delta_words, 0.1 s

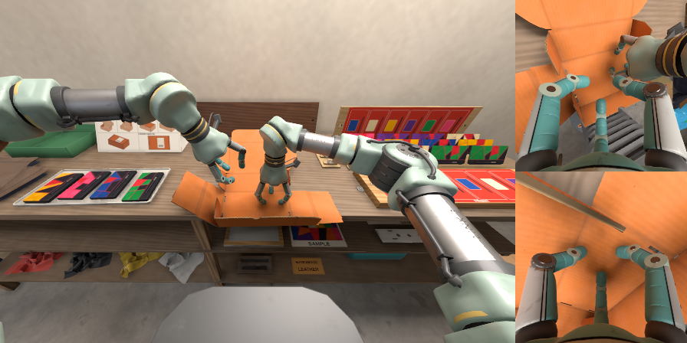R 50 435 421, 0 100 0, 1 0 -100, 48, tips 0 -32 146, 28 17 146, -27 16 146. L -72 299 399, 39 88 27, 85 -46 27, 40, tips 0 28 146, 24 -14 146, -24 -14 146. Base. Head 0 37. Camera 452, 0 61 80, 100 0 0

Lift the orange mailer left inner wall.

R right 3 down 16 tipaway 0 open 19t500495501i511509503m492503503 L right 22 down 36 away 2 tipnear 5 ccw 23 tipright 1 close 1t500500500i499500500m501501500 B500500500 E500500
